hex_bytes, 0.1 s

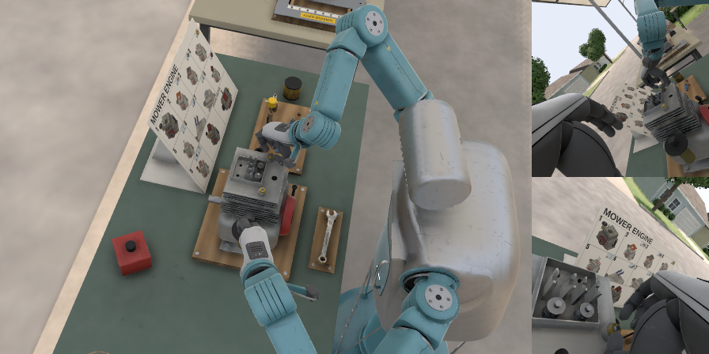R 117 1163 909, -3 100 3, -68 -4 73, 10, tips 17 30 106, 18 65 108, 6 44 74. L 62 1041 565, -8 94 33, 22 34 -91, 82, tips 15 2 125, 21 -96 126, 4 -96 125. Base. Camera 2169, 7 81 58, 100 -9 0

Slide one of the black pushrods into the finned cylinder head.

8008047B9800800800E57800800800800800800800800800800800800800800800244800800800800800800800800800800800800
